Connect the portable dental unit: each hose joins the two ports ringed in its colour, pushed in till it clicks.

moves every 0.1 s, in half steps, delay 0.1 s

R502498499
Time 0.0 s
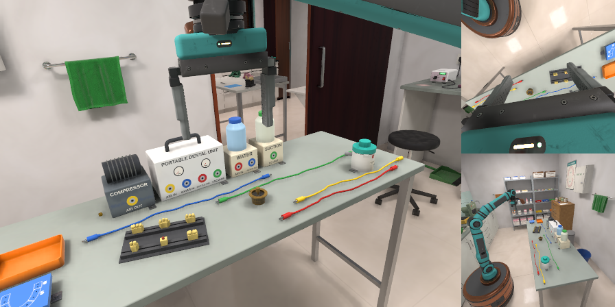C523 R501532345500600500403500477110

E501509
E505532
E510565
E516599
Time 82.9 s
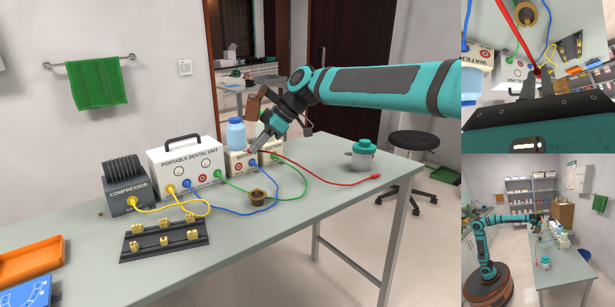C523 R513576436436576509485499401013

R463448552500544492500
R476484550497542490500
R488522551496542489500
R500568556496542491500
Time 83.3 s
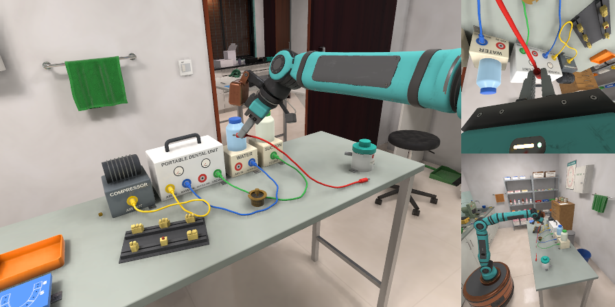C523 R507569445444579525459499409013

R505594560499544494500
R509608567501544497500
R508608569503546501500
R507606571505546503500
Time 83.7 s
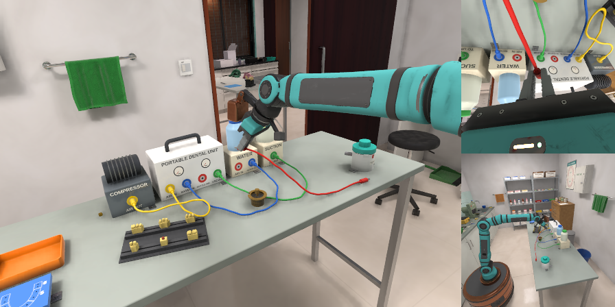C523 R507586457456581537436500423013

R505604568507544505500
R504594562507540504500
R504584555506536505500
R504568542505528504500
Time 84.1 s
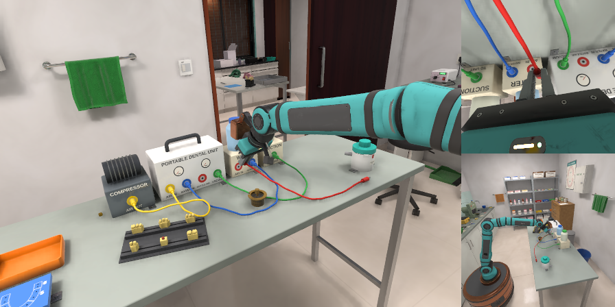C523 R507607471466579552416500446013

R502552530503518502500
R503528515503510499500
hold
hold
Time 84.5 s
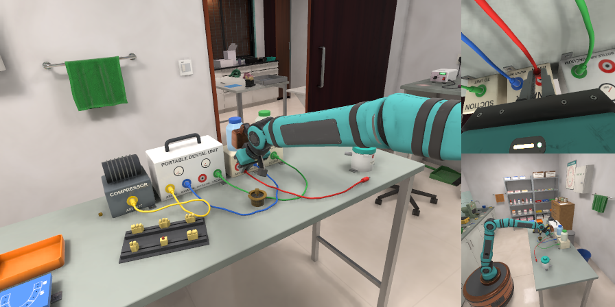C523 R507614475471578556412500453013

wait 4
R504496500
hold
hold
hold
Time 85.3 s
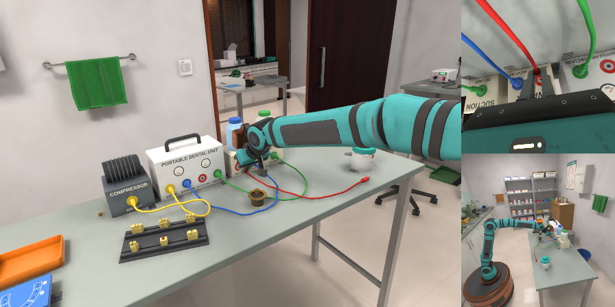C523 R508614475471578556412501453013

R500496500
R498496504499500502500
R496496507
R496496512
R495496513
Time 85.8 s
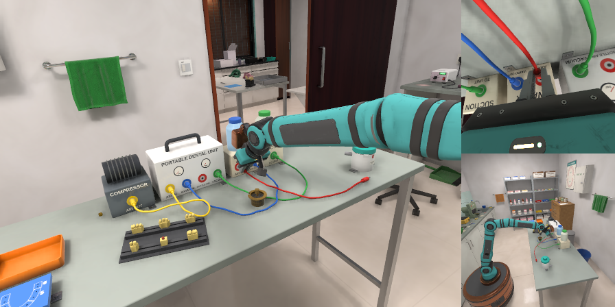C523 R507614476470578556412500453013

R493498512
R493498514
R493498517
R491500520
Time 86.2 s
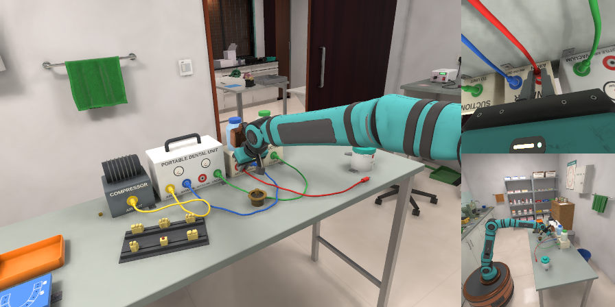C523 R506614478471578555412500453013

R491502520
R490502522
R490502524
hold
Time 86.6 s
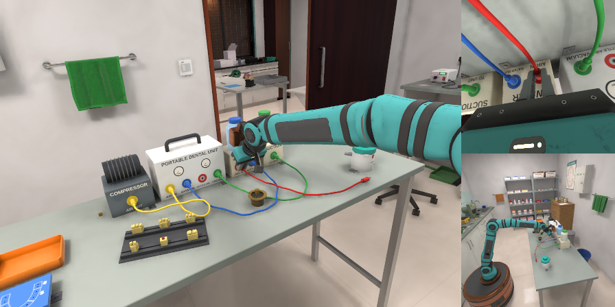C523 R505614480471579554412500453013

R493502517
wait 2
R497500510
R501498503
R503496499
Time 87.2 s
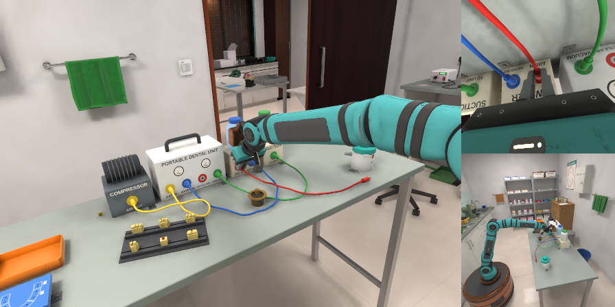C523 R505614480471579554412500453013

R505496496
hold
hold
R504496497500500500525
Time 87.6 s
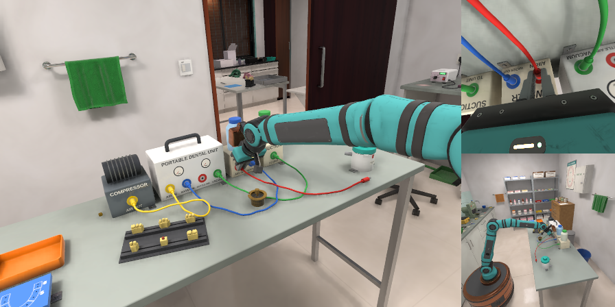C523 R505614480470578555412500453013

R503498499
hold
hold
hold
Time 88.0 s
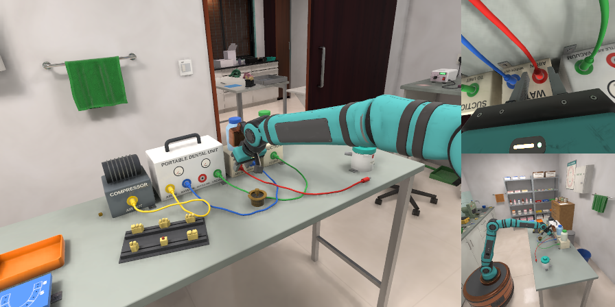C523 R505614480470578555412500453038

hold
hold
R512472490500504500500
R523448483500510500500
R543436478500520500500
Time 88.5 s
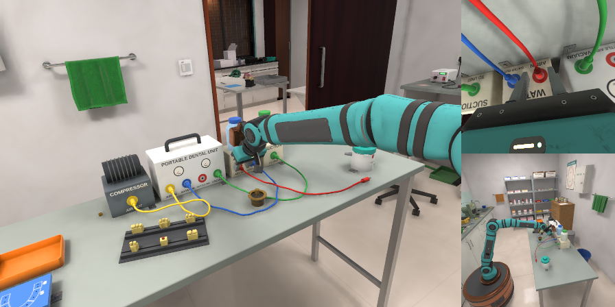C523 R506612479471578555411500454038

R560446479500532500500
R571466485498540499500
R574484489498544499500
R576498491499546497500
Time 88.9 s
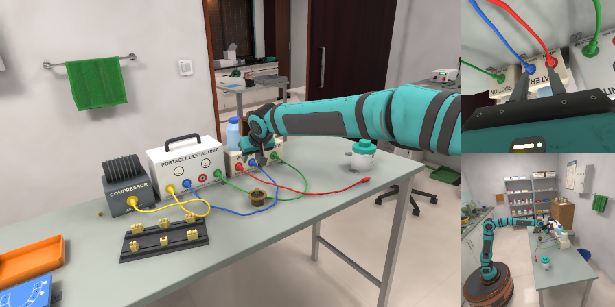C523 R516604476482579559404499472038

R578506493500546498500
R583510490500546500500
R588512489500546500500
R597512483498546500500
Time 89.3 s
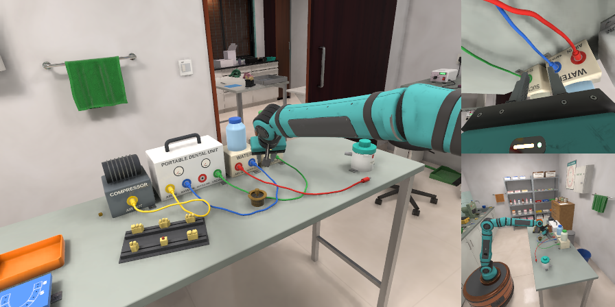C523 R530605475500579562400499500038

R605512480498546498500
R616510473500546498500
R624504469502546498500
R627500465501546498500
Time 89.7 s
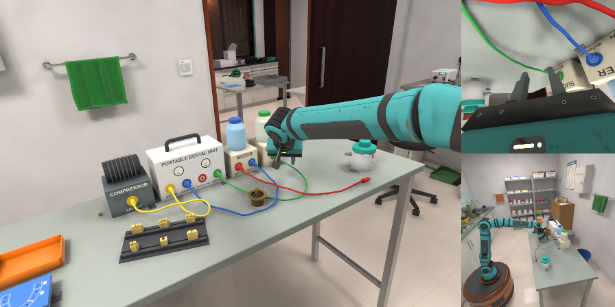C523 R549608471517579559404500528038

R629496463503546497500
R623494463505546496500
R619492465504546496500
R612492468504546495500
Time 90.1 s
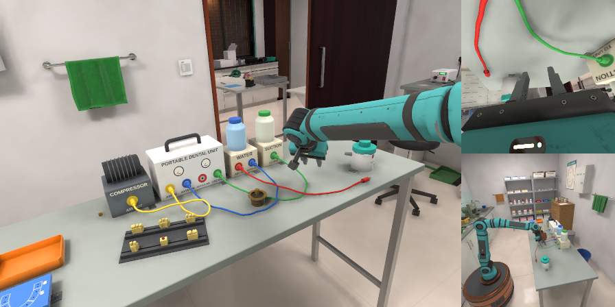C523 R571607465534577554416500554038

R606492470505544494500
R600494471507544492500
R593496471506544492500
R584500475504540493500
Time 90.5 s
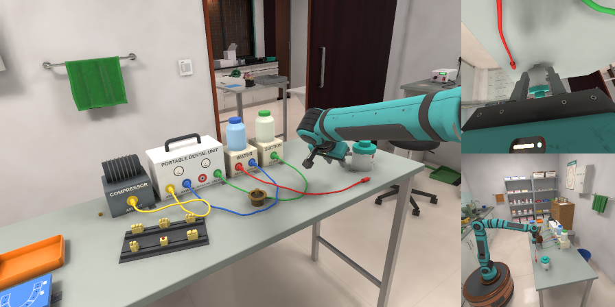C523 R590606460550574545434499575038

R572504479504536493500
R556512484502528494500
R539518487500520496500
R521516491
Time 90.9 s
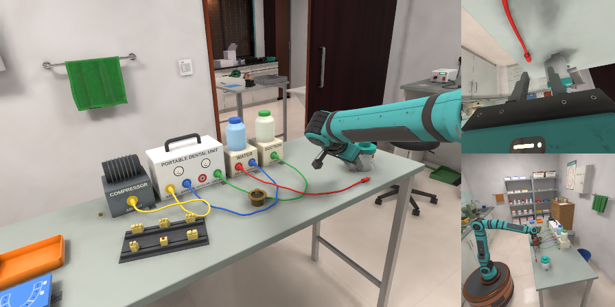C523 R602608456561571535451499587038

R509506496501504498500
hold
R501498498
hold
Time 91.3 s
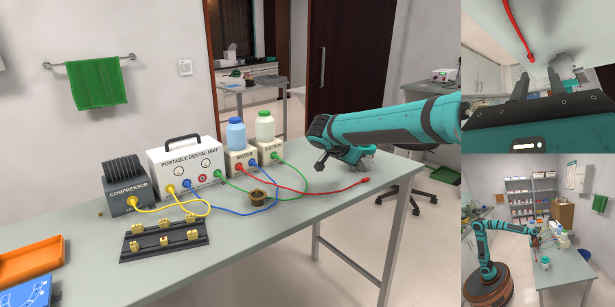C523 R604610456563570533454500589038

hold
hold
hold
R498498499
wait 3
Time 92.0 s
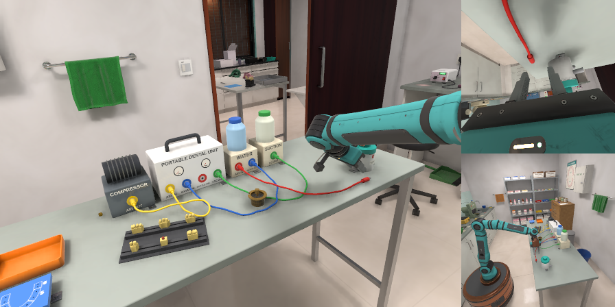C523 R603610456563570533454500589038

R519510494500502500500
R536526492500504500500
R543544495
R536552500
R523550503499502502500
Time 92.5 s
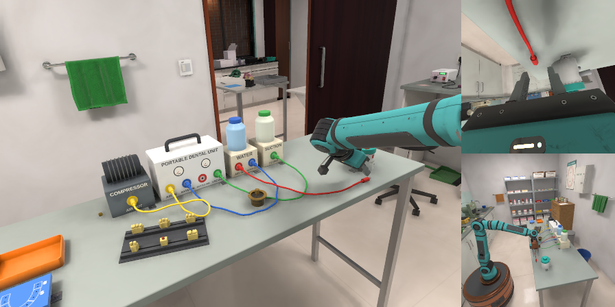C523 R608614455563570532455500589038

R513538502
R504522500
hold
hold
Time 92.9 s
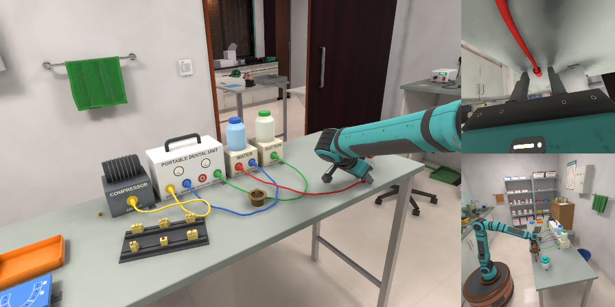C523 R611622456563571531456500590038

hold
R501496498500500500462
hold
hold
hold
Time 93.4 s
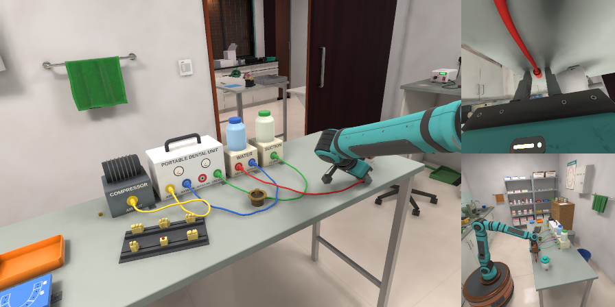C523 R611622456563571531456500590017

R501498498
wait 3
R498470499500496500500
R492440498501492498500
R480404499501482498500
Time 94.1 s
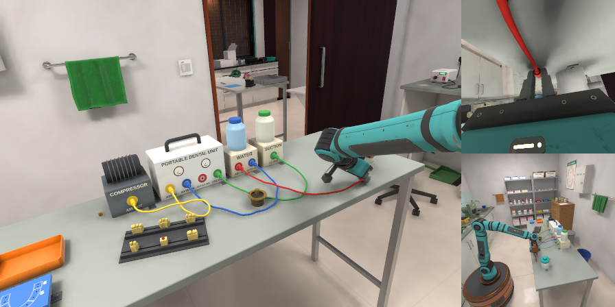C523 R610620456563571532455500589013

R469386500500474500500
R456376501500468500500
R446376500502464501500
R437380500502464501500
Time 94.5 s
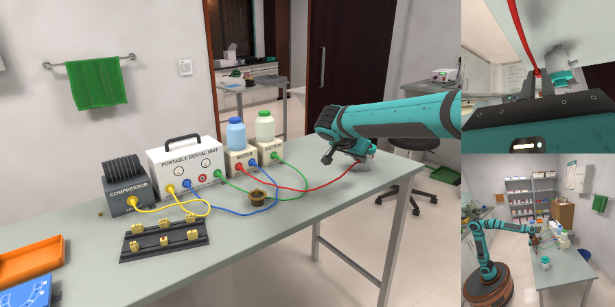C523 R604600456557571541441501581013

R428386498500464503500
R419390499499464502500
R412396499499466501500
R404404499497468503500
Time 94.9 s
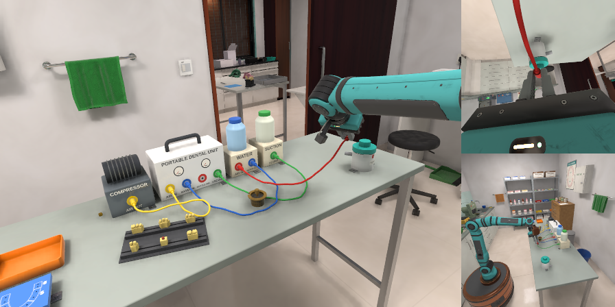C523 R591580456546571553425500566013

R398410499495472504500
R392418499495474504500
R387428497495476506500
R382436496494478506500
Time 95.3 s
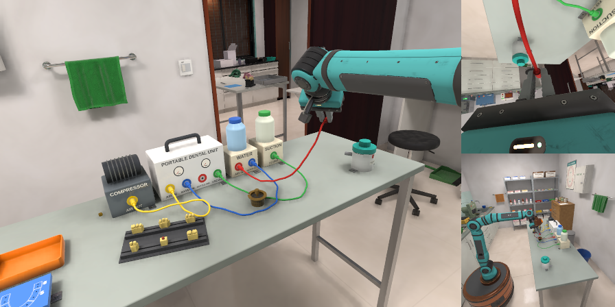C523 R572564456535574558414501552013

R378442497494480506500
R375452499493482504500
R374460498491484504500
R371468498491484504500
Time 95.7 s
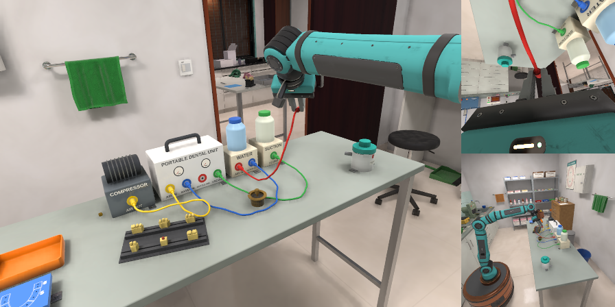C523 R549554456526577558409500541013

R369474495491484504500
R369482495493484505500
R368492496493482505500
R367504495495480504500
